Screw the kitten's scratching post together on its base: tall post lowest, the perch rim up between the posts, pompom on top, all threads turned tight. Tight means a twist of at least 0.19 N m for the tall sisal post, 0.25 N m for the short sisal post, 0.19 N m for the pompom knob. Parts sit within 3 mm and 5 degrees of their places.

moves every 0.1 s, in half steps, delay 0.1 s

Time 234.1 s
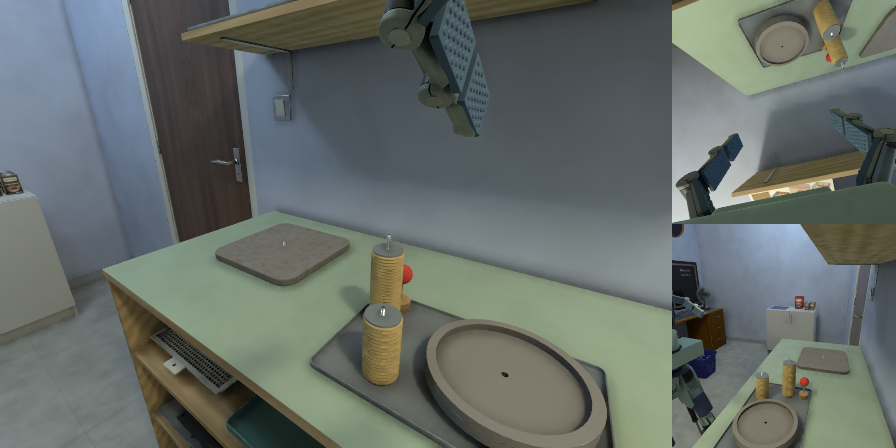C521 R532504281555549567422501563138e411440225

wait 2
B500503500
B500506501
B501509501
B501511501
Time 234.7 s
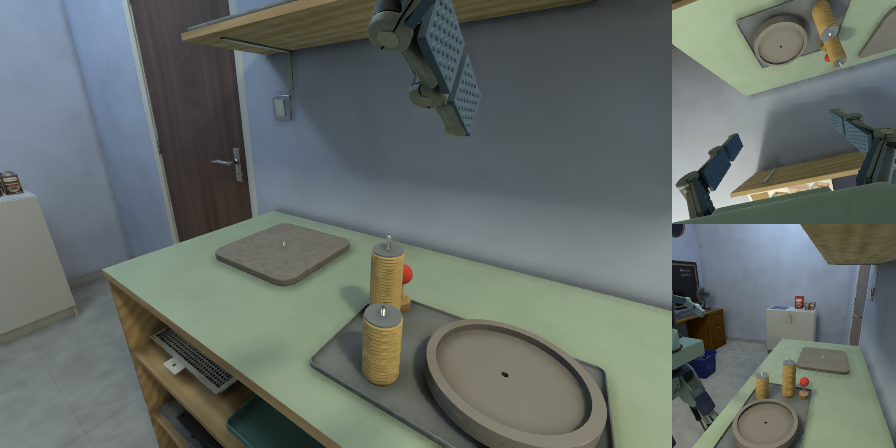C521 R530504282555549568422501562138e410440227

B501513501
B501516502
B502519502
B502522503
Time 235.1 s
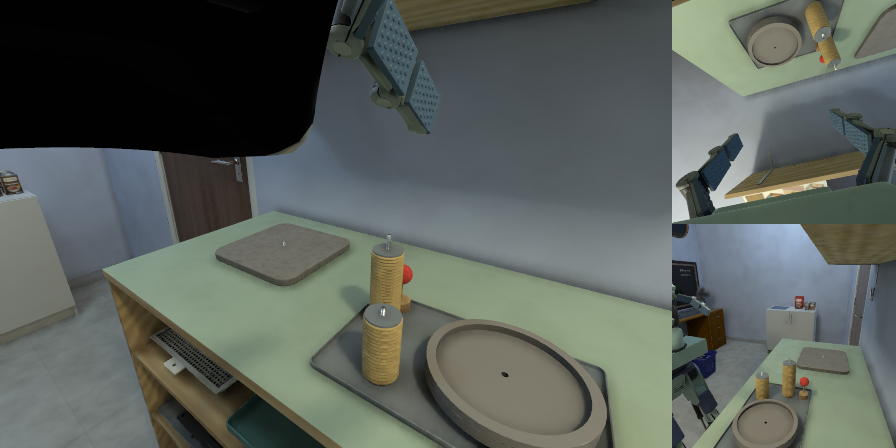C521 R526504288554549568422501562138e405440232

B502523503
B502526503
B502528503
B503530503
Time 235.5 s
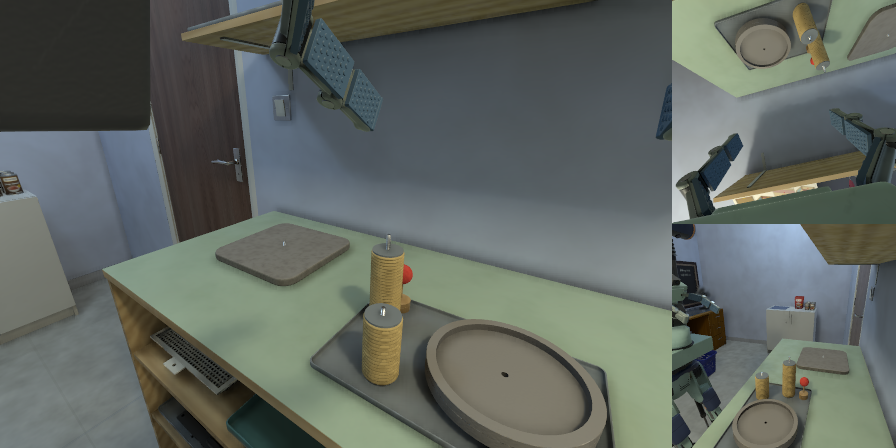C521 R518504297554549568421501561138e398440240

B503531503
B503533503
B503534504
B503536504
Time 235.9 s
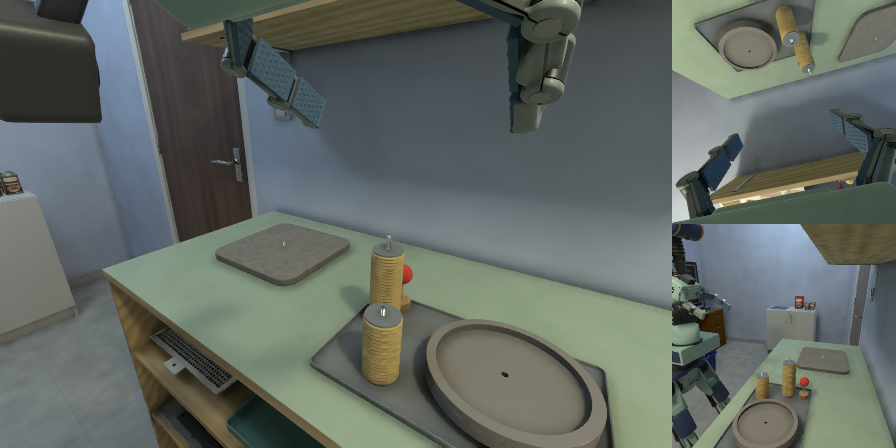C521 R507504308553549569420501561138e388440250

B503537504
B503538504
B503539505
B503540505
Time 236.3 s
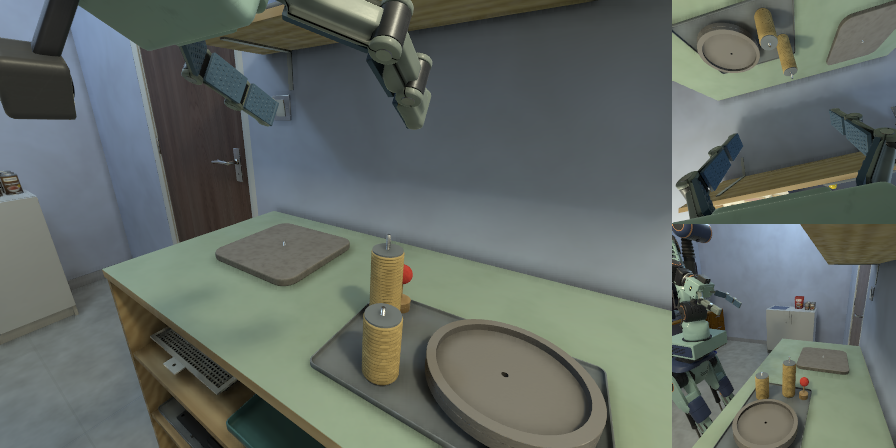C521 R495504321552549570420501560138e377440261

B503540504
B503540504
B503540504
B503540505
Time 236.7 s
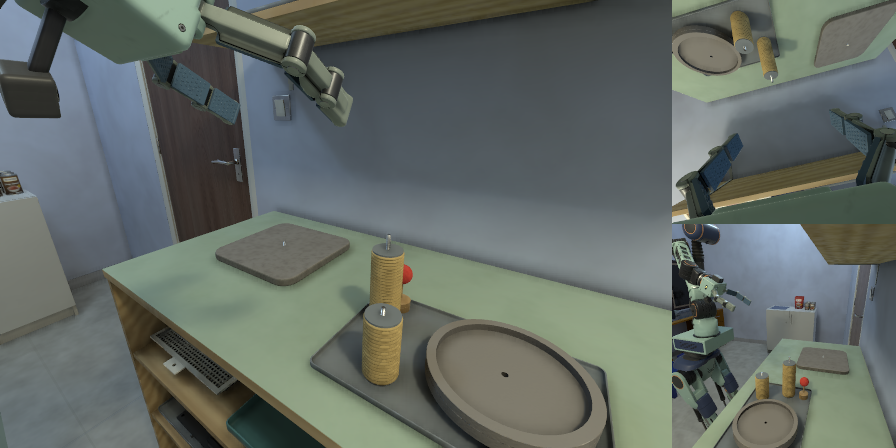C521 R482504334551549570419501559138e365440273

B503540505
B503539504
B504538504
B503537504
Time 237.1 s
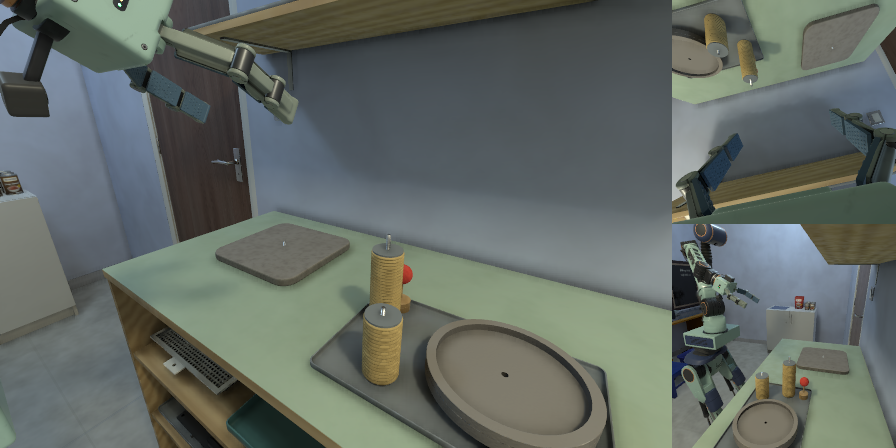C521 R469504347550549571418501557138e353440284

B503537504
B503535504
B503533504
B503531503
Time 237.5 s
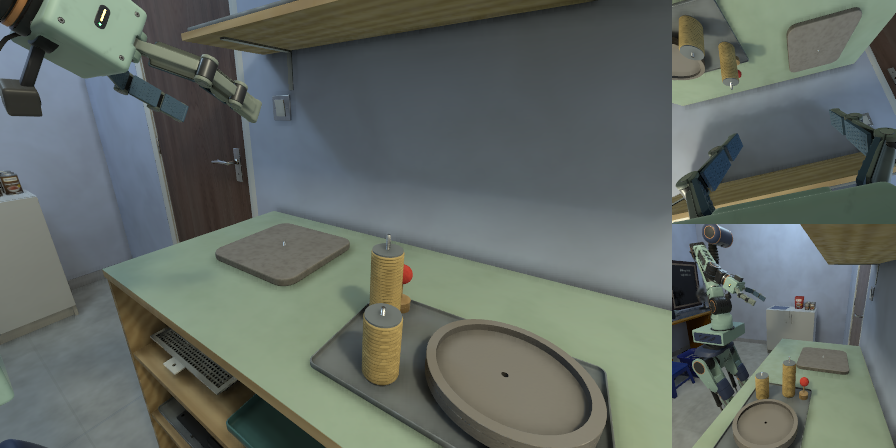C521 R458504359550549571417501556138e342440295

B502530503
B502528503
B502526503
B502524503
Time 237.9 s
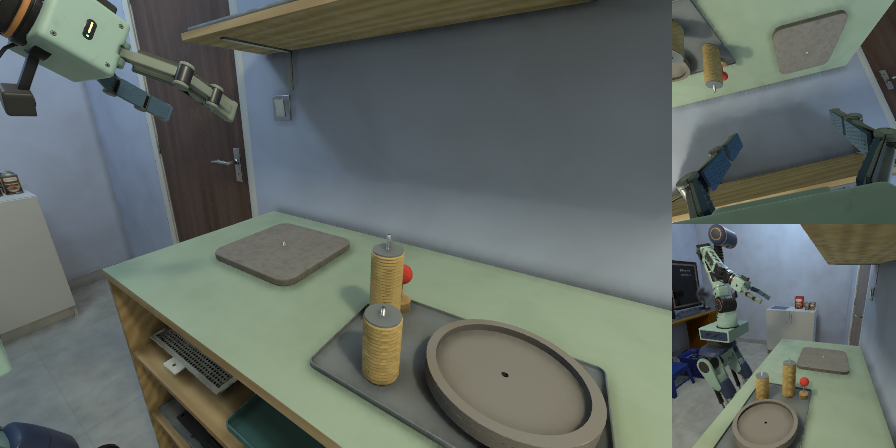C521 R448504368549549572417501556138e333440303

B502522503
B502519502
B501517501
B501514501
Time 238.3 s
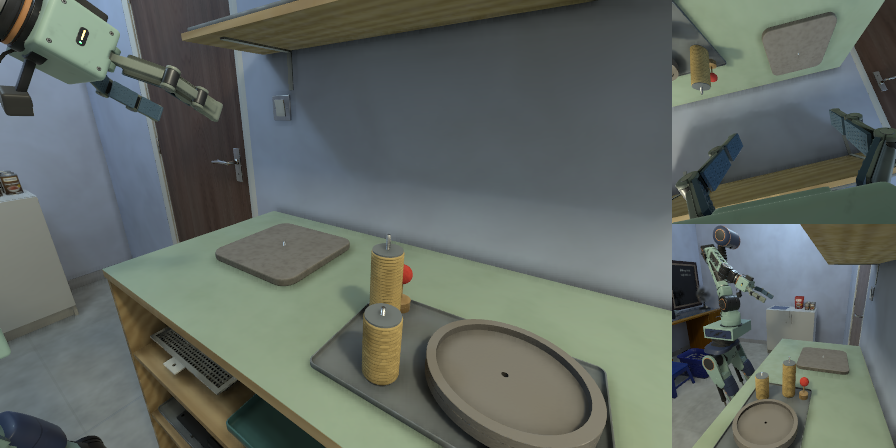C521 R442504375548549572417501555138e327440309

B501512502
B501509501
B501506501
hold
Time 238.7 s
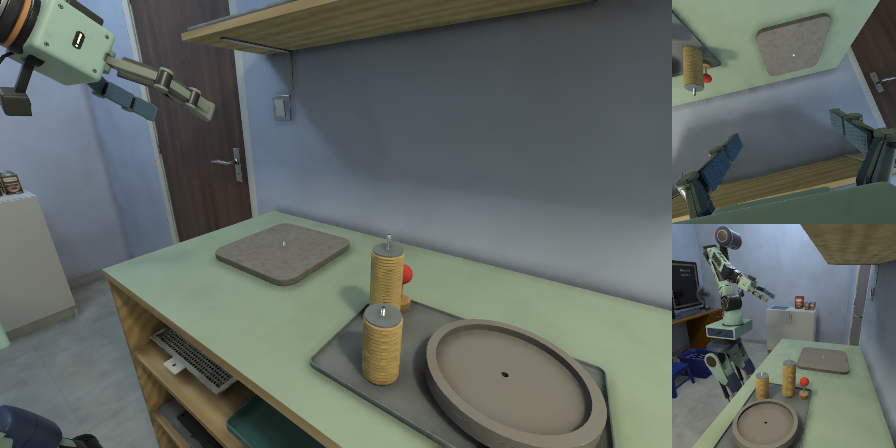C521 R438504378548549572416501555138e324440311

hold
hold
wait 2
E493498
E471492
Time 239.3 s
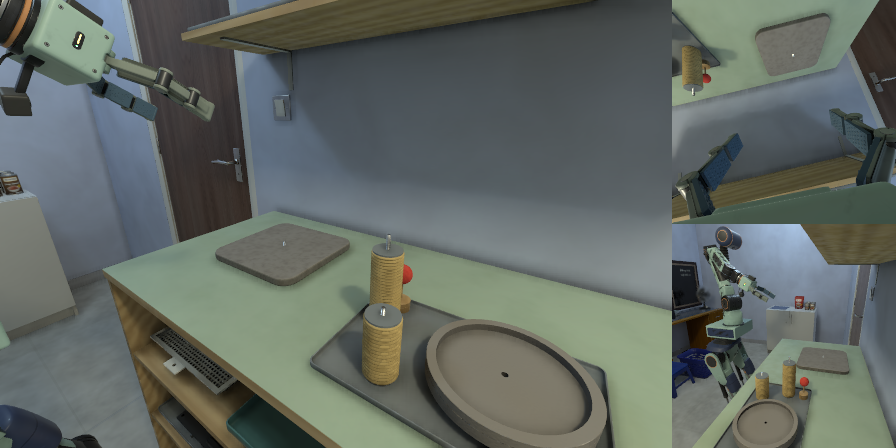C521 R438504378548549572416501555138e324440311

E443484
E423478
E424479
E446485
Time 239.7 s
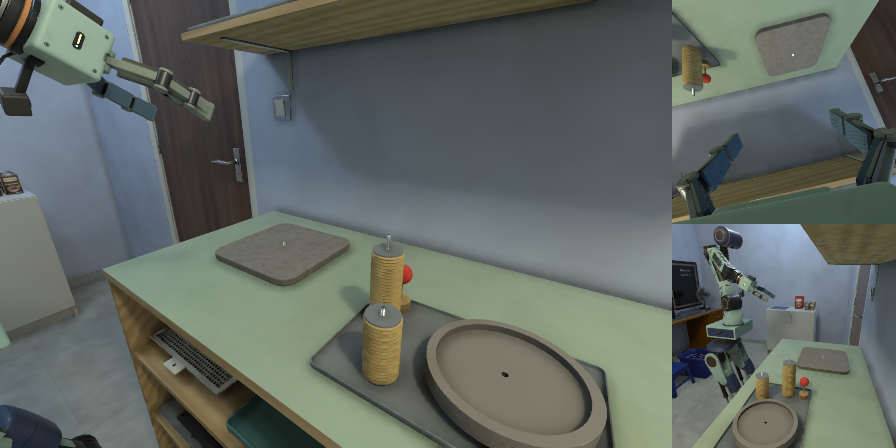C521 R438504378548549572416501555138e324440311

hold
hold
hold
hold
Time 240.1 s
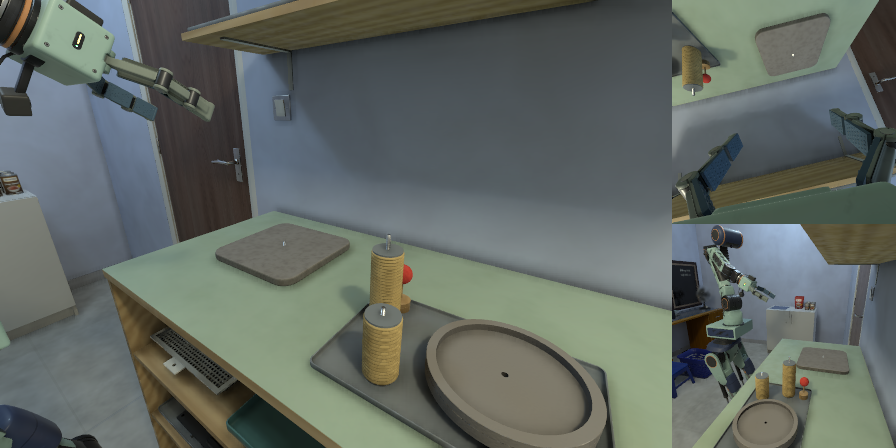C521 R438504378548549572416501555138e324440311

hold
hold
R500502503489490491500e507500488
R500506503476478482500e517500475
R511516496461468472500e534496466
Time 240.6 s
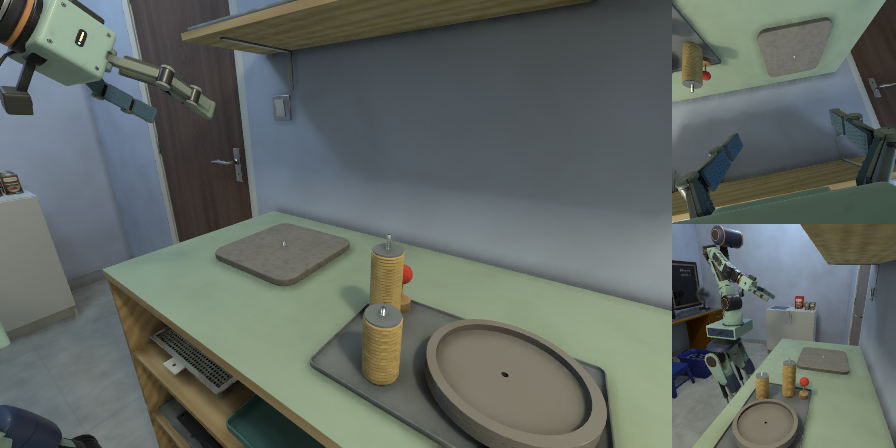C521 R438505378546552572413511548138e326440309

R523526487449460468500e550488475
R534538476439454468500e566480490
R545546464433452469500e572476505
R556552454432450470500e579476518
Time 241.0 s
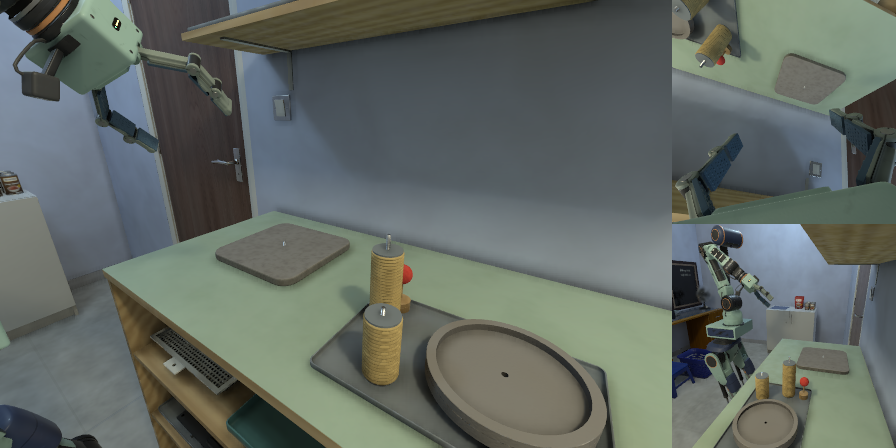C521 R445512373539571559411545505138e339436306

R562554449431448475494e584476529
R570556446432448477500e591478540
R578556444435446480481e591478563
R582550453439446483500e587480600
